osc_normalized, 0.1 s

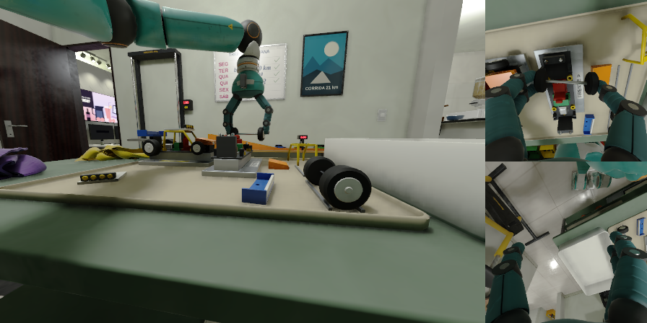R 291 -232 1178, 0 0 -100, 0 100 0, 126, tips 0 -75 146, 12 74 147, -12 74 147. L 562 305 957, 0 1 -100, 24 -97 -1, 89, tips 0 54 146, 12 -52 147, -12 -52 147. Base. Head 34 9. Camera 168 52 935, 82 56 -15, 56 -83 0

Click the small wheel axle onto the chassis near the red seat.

[0.000, 0.000, 0.000, 0.000, 0.000, 0.000, -1.00, 0.000, 0.000, 0.000, 0.000, 0.000, 0.000, 0.000, 0.000, 0.000, -0.002, 0.032, -0.027, -0.006, -0.001, 0.067, -0.17, 0.000, 0.000, 0.000, 0.000, 0.000, 0.000, 0.000, 0.000, 0.000, 0.000, 0.000, 0.000, 0.000, 0.000]
